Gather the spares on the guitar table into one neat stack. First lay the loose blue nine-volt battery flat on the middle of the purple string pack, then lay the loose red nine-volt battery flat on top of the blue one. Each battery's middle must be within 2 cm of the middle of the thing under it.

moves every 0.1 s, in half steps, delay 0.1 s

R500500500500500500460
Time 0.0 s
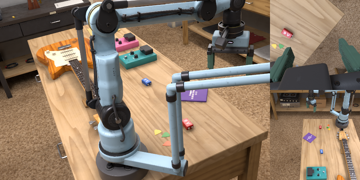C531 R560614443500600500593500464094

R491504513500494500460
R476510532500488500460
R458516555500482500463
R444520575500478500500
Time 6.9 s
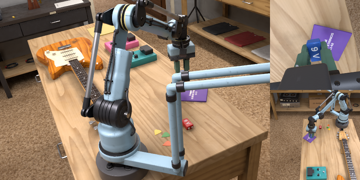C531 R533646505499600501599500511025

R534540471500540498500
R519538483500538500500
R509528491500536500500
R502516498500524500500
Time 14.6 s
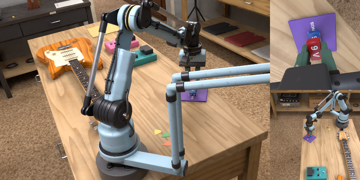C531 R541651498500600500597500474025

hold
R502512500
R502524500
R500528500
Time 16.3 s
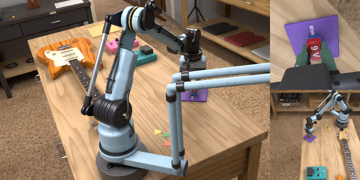C531 R541657498500600500597500474030

hold
hold
hold
R500482500
R500458500500502500540
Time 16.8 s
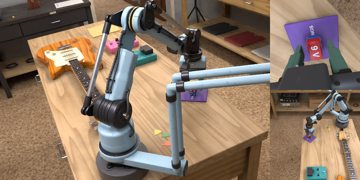C531 R541657498500600500597500474050

R500430500500502500540
R500410500500500500540
R500412500500500500540
R500428500500500500530
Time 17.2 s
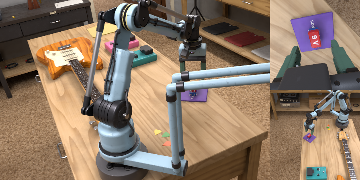C531 R541642498500600500596500474071

R500458500
R500482500
hold
hold
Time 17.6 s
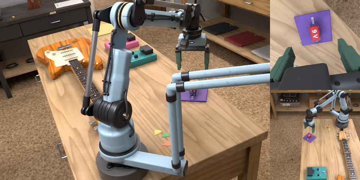C531 R541635498500600500596500474094

hold
hold
hold
hold
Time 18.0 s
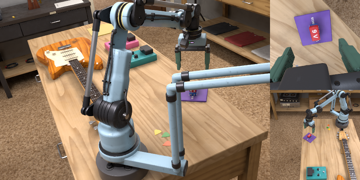C531 R541635498500600500596500474094

hold
hold
hold
hold
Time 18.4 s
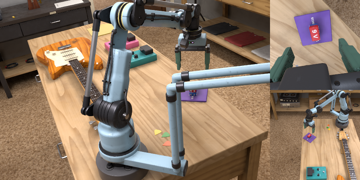C531 R541635498500600500596500474094

done
